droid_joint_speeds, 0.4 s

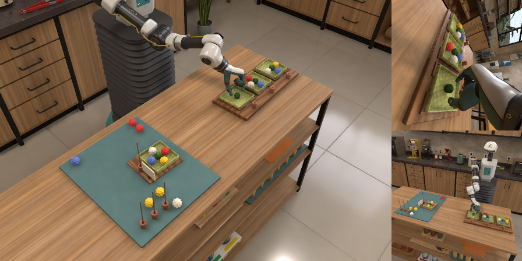R joints 64 -14 52 17 -74 -72, 733 -23 64, 41 -11 -91, 28 96 0, 28, tips 15 17 124, 15 77 125, 7 44 71, -10 40 62, -21 39 57. Torso joints 256. Base. Camera 1503 -1061 1095, -50 50 -71, 71 70 0

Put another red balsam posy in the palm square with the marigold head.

[-0.20, 0.29, 0.70, 0.24, -0.63, 0.16, 0.71, 0.000, 0.000, 0.000, 0.000, 0.000, 0.000, 0.000, -0.001, 0.003, 0.000, 0.000, 0.007, 0.000, 0.000, 0.003, 0.000, 0.000, 0.000, 0.000]
